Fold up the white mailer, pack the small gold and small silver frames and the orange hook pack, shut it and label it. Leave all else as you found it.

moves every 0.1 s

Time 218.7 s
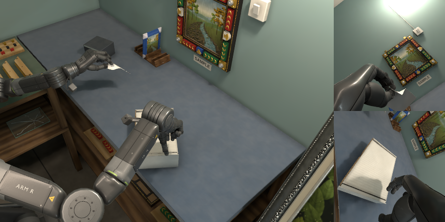C545 R499698409512598482518516597057t515511624i524583625m507583625r490540566l479539559e448663332 L438685508574550545457587475000t515458623i524448625m506447624r490458557l478458551e316706492

L534498447500511500500e532506489
L534501446499511500500r500499499e532506486
L534501446499512500500
L534502446500512500500
L533501447500512500500
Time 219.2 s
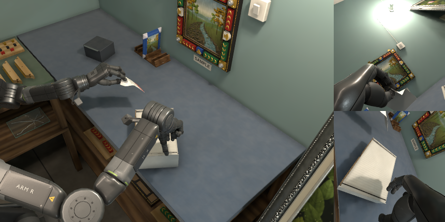C545 R499698409512598482518516597057t515511624i524583625m507583625r490540566l479539559e448663332 L455686481581550530453586483000t515458623i524448625m506447624r490457556l478458551e331709485

L534501447500511499500e533501482
L534501447500511499500i499503499
L534502447500511500500
L533501447500511500500t500496499
L533501447500512500500t500495499m500502499e534494479
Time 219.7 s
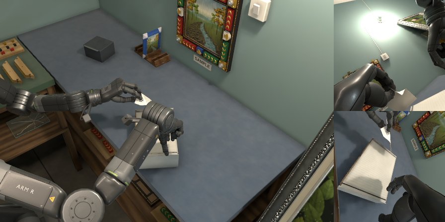C545 R499698409512598482518516597057t515511624i524583625m507583625r490540566l479539559e448663332 L472687455585550516451587492000t514458623i523448625m506447624r490457556l478458551e347708475

L533502447500511500500t500494498i499504498e533492479
L530505453499510500500m500503498e529492478
L519513468499507500500e516497479
R498499504 L506520485i499504499l500500499
R496503519 L494524496m500503499
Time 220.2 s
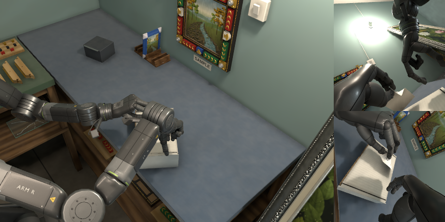C545 R499698410512598482518516597057t515511624i524583625m507583625r490540566l479539559e448663333 L482693438586550505450586497000t514458623i523448625m506447624r490457556l478458551e357707465

R494507536 L489523500t501498500i500502500m500501500
R493511546 L487522501e484509495
R493513546 L487523501l500500501e486506501
R495517535 L488523500t500496499i499503499m500502499e487506500
R496519523 L490522499
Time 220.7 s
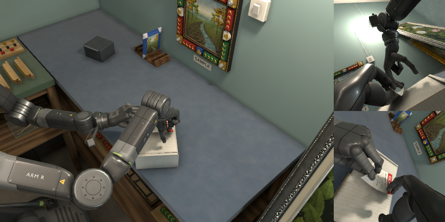C545 R496704428512598482518516597057t515511624i524583625m507583625r490540566l479539559e450665348 L478703438586550505450586497000t514458624i524449625m506447624r490457556l478458551e350710462

R498519510 L493515499m500503499l501500500
R498515504 Lt501496499
R499510500 Lt502495498m500503499
Lt502494498
Ri501505501
